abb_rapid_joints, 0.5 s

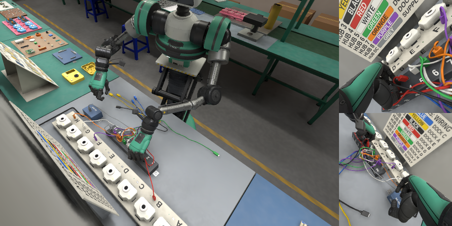R joints 24 47 -18 124 42 -83 26, 474 -217 123, -1 1 -100, 98 21 -1, 11, tips 18 28 106, 18 65 108, 7 44 74, -10 40 66, -21 39 60. L joints 48 14 -39 76 12 -65 20, 651 96 41, 14 15 -98, -97 23 -10, 0, tips 17 -35 105, 19 -55 108, 6 -44 67, -10 -41 60, -21 -40 53. Torso joints 273. Base. Camera 971 359 796, -62 -25 -74, -44 90 6
T_ROB_R: MoveAbsJ [24.5,47.3,-17.7,123.5,41.8,-82.9,25.6], vmax, fine, tool0;
T_ROB_R: g_MoveTo 11.2;
T_ROB_R: Set_thumb [17.6,28.1,106.0];
T_ROB_R: Set_index [17.8,65.1,108.2];
T_ROB_R: Set_middle [6.5,43.6,74.3];
T_ROB_R: Set_ring [-9.9,40.1,66.2];
T_ROB_R: Set_little [-21.4,39.0,60.1];
T_ROB_L: MoveAbsJ [47.5,13.7,-39.5,76.0,11.6,-65.5,19.9], vmax, fine, tool0;
T_ROB_L: g_MoveTo 0.0;
T_ROB_L: Set_thumb [16.7,-34.8,105.4];
T_ROB_L: Set_index [18.7,-55.0,107.5];
T_ROB_L: Set_middle [6.5,-43.6,67.2];
T_ROB_L: Set_ring [-9.7,-41.3,59.7];
T_ROB_L: Set_little [-21.3,-39.8,53.2];
Set_torso [273.3];
Set_base [0.0,0.0,0.0];

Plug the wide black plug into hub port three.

T_ROB_R: MoveAbsJ [24.6,47.2,-17.7,123.4,41.8,-82.9,25.5], vmax, fine, tool0;
T_ROB_R: Set_thumb [17.7,27.9,106.0];
T_ROB_R: Set_index [17.7,65.1,108.3];
T_ROB_R: Set_middle [6.5,43.7,73.9];
T_ROB_R: Set_ring [-9.7,40.4,65.7];
T_ROB_R: Set_little [-21.2,39.0,60.2];
T_ROB_L: MoveAbsJ [47.9,14.1,-39.0,77.5,12.0,-66.9,19.7], vmax, fine, tool0;
T_ROB_L: g_MoveTo 13.8;
T_ROB_L: Set_thumb [18.1,-26.1,106.5];
T_ROB_L: Set_index [17.7,-64.8,107.5];
T_ROB_L: Set_middle [5.5,-44.2,78.6];
T_ROB_L: Set_ring [-9.6,-40.0,66.2];
T_ROB_L: Set_little [-20.7,-39.3,58.5];
